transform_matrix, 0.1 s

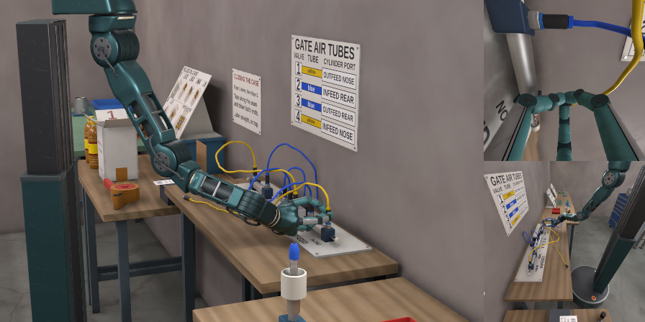R 651 -103 85, 94 33 1, 16 -47 87, 5, tips 0 -6 147, 6 4 148, -16 9 152. Base. Camera 398 -2044 697, 1 97 -23, 100 -1 -1
matrix: -0.289 0.156 0.945 0.651 0.822 -0.466 0.328 -0.103 0.491 0.871 0.006 0.085; gripper: 0.005; thumb: 0.000 -0.006 0.147; index: 0.006 0.004 0.148; middle: -0.016 0.009 0.152
base: 0.000 0.000 0.000

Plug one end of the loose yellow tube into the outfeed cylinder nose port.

matrix: -0.276 0.178 0.945 0.650 0.822 -0.466 0.328 -0.102 0.499 0.867 -0.018 0.074; gripper: 0.033; thumb: 0.000 0.017 0.130; index: -0.024 -0.014 0.117; middle: 0.026 -0.015 0.114
